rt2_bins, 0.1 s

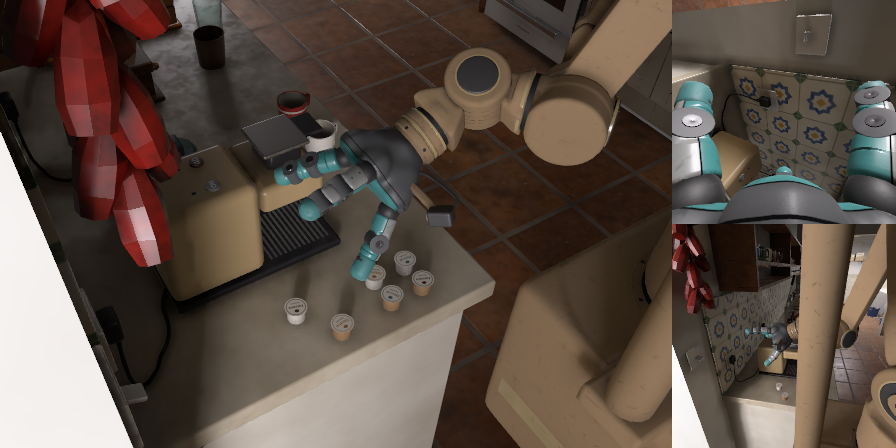R 285 380 1256, 1 90 -44, 52 37 77, 133, tips 0 -80 120, 70 40 120, -70 40 120. Camera -181 653 1799, 59 -37 -72, -52 -86 1

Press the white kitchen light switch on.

0 123 146 126 128 115 134 0 128 128 128 128 128 128 128 128 128
